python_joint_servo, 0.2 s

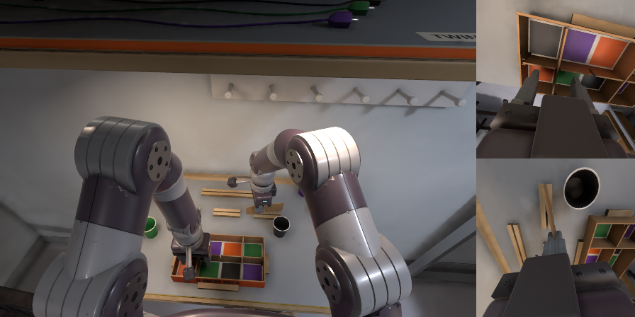R joints -21 39 7 96 0 38 100, 469 -37 98, 1 0 -100, -98 -20 -1, 2. L joints -11 16 21 135 0 7 11, 296 145 73, 0 0 -100, 0 -100 0, 62. Torso joints 700. Base. Camera 25 5 760, 72 4 -70, 6 -100 0
right.servo_j([-0.358, 0.674, 0.124, 1.673, -0.008, 0.659, 1.739])
right.gripper.move(0.002)
left.servo_j([-0.184, 0.287, 0.362, 2.363, -0.005, 0.130, 0.194])
left.gripper.move(0.062)
torso.move(0.700)
base.move(0.000, 0.000, 0.000)

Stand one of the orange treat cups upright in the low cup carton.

right.servo_j([-0.434, 0.590, 0.138, 1.755, -0.002, 0.656, 1.540])
right.gripper.move(0.000)
left.servo_j([-0.095, 0.201, 0.316, 2.403, -0.001, 0.223, 0.022])
